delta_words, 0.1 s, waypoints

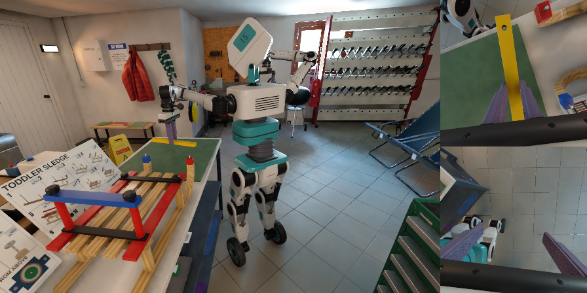R 343 236 1608, 0 100 0, 89 0 46, 128. L -271 396 1004, 0 100 1, -36 1 -93, 25. Base. Camera 602, -2 40 92, 100 4 0

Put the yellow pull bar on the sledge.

R right 0 L right 3 up 20 near 15 ccw 12 close 25 B500500500
